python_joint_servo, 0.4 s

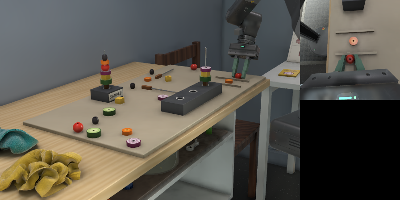R joints 22 56 69 22 78 38, 539 -173 31, -17 47 -87, 94 34 0, 28. Torso joints 477. Base. Camera -524 1080 461, 75 -58 -31, -62 -79 -3
arm.servo_j([0.390, 0.973, 1.199, 0.389, 1.355, 0.671])
arm.gripper.move(0.028)
torso.move(0.477)
base.move(0.000, 0.000, 0.000)

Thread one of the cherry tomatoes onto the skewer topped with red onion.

arm.servo_j([0.382, 0.901, 1.205, 0.387, 1.413, 0.703])
arm.gripper.move(0.027)
